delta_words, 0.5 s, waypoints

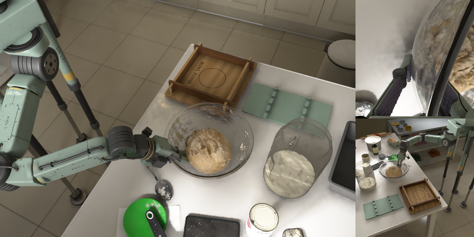R -46 878 480, 60 77 21, 73 -64 25, 7. Base. Camera 912, -5 81 59, 100 6 0

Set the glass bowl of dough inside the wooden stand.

R right 4 up 38 away 2 tipaway 0 close 7 B500500500
